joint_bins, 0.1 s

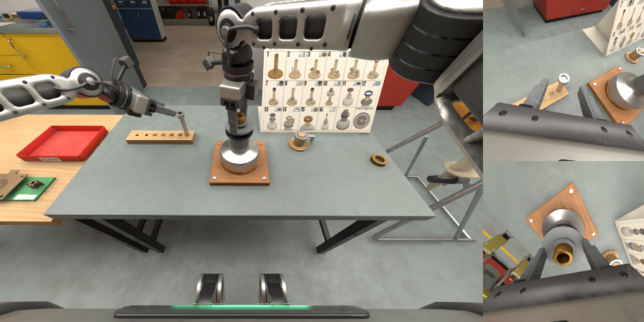R joints 105 5 -105 68 -71 83 -10, 501 8 191, 0 0 -100, 94 -34 0, 68. L joints 89 59 -98 87 -73 35 -23, 599 254 166, 57 -48 -67, -65 -76 0, 58. Torso joints 381. Base. Head 0 50. Camera 117 0 469, 64 0 -77, 0 -100 0

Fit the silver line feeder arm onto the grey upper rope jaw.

129 128 129 128 129 129 128 158 128 128 128 128 128 128 128 136 128 128 128 128 128 128
